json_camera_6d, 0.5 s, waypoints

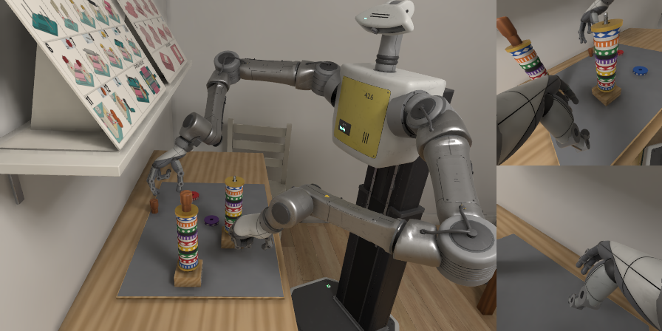R -269 80 1132, 3 98 19, -97 8 -21, 55, tips 13 16 134, 25 92 135, 6 84 135, -11 44 71. L 9 217 941, 7 71 70, 97 11 -21, 38, tips 13 -13 128, 16 -89 130, 7 -47 80, -11 -44 71. Base. Camera 1569, 5 -90 -44
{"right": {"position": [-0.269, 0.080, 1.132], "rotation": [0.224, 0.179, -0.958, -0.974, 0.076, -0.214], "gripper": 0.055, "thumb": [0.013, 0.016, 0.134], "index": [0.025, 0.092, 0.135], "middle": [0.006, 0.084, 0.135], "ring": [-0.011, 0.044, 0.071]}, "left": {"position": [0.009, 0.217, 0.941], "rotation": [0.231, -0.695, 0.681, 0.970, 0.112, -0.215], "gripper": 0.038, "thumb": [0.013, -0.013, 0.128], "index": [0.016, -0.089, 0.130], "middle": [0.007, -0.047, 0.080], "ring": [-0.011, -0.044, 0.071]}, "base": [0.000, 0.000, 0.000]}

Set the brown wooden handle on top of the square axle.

{"right": {"position": [-0.335, 0.106, 1.194], "rotation": [-0.010, 0.237, -0.971, -0.999, -0.050, -0.002], "gripper": 0.040, "thumb": [0.014, 0.024, 0.134], "index": [0.025, 0.080, 0.135], "middle": [0.006, 0.078, 0.135], "ring": [-0.011, 0.044, 0.071]}, "left": {"position": [0.009, 0.217, 0.941], "rotation": [0.229, -0.698, 0.679, 0.971, 0.112, -0.213], "gripper": 0.039, "thumb": [0.013, -0.013, 0.129], "index": [0.016, -0.089, 0.130], "middle": [0.007, -0.047, 0.080], "ring": [-0.011, -0.044, 0.071]}, "base": [0.000, 0.000, 0.000]}
